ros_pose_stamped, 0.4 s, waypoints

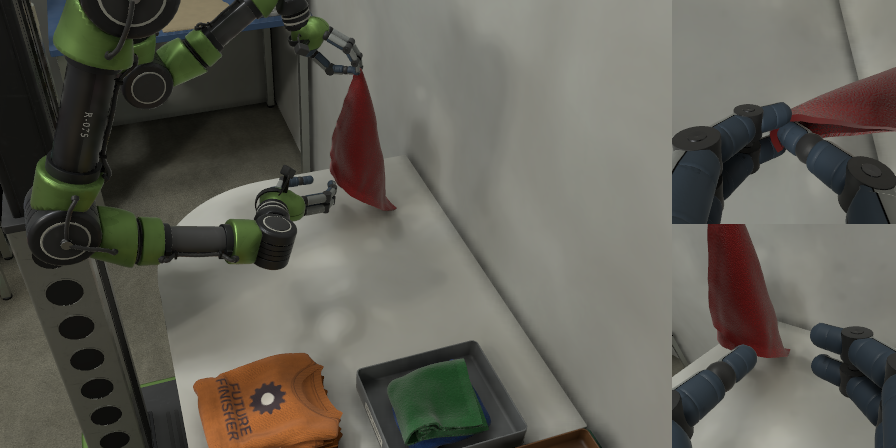R 378 -25 267, 79 57 -21, 59 -81 0, 35, tips 0 -27 145, 12 25 147, -12 25 147. L 522 187 391, 71 -45 -54, -45 30 -84, 0, tips 0 2 145, 12 -4 146, -12 -5 146. Base. Camera 62 -1128 1152, 23 72 -65, 95 -30 0
right_pose: {position: {x: 0.3781, y: -0.0254, z: 0.2666}, orientation: {x: -0.739, y: -0.240, z: -0.599, w: 0.193}}
right_gripper: {position: 0.0351}
right_thumb: {thumb_x: 0.0000, thumb_y: -0.0268, thumb_z: 0.1453}
right_index: {index_x: 0.0115, index_y: 0.0255, index_z: 0.1465}
right_middle: {middle_x: -0.0115, middle_y: 0.0254, middle_z: 0.1466}
left_pose: {position: {x: 0.5221, y: 0.1874, z: 0.3912}, orientation: {x: -0.418, y: 0.772, z: -0.420, w: 0.231}}
left_gripper: {position: 0.0000}
left_thumb: {thumb_x: 0.0000, thumb_y: 0.0025, thumb_z: 0.1447}
left_index: {index_x: 0.0115, index_y: -0.0039, index_z: 0.1461}
left_middle: {middle_x: -0.0115, middle_y: -0.0046, middle_z: 0.1463}
base: {forward: 0.0000, left: 0.0000, turn_left: 0.000}

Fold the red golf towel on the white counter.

right_pose: {position: {x: 0.3720, y: -0.0238, z: 0.2413}, orientation: {x: -0.749, y: -0.243, z: -0.587, w: 0.190}}
right_thumb: {thumb_x: 0.0000, thumb_y: -0.0267, thumb_z: 0.1453}
right_index: {index_x: 0.0115, index_y: 0.0259, index_z: 0.1466}
right_middle: {middle_x: -0.0115, middle_y: 0.0252, middle_z: 0.1466}
left_pose: {position: {x: 0.4994, y: 0.1494, z: 0.4121}, orientation: {x: -0.466, y: 0.720, z: -0.429, w: 0.284}}
left_thumb: {thumb_x: 0.0000, thumb_y: -0.0272, thumb_z: 0.1240}
left_index: {index_x: 0.0115, index_y: 0.0199, index_z: 0.1324}
left_middle: {middle_x: -0.0115, middle_y: 0.0193, middle_z: 0.1324}
base: {forward: 0.0000, left: 0.0003, turn_left: 0.000}
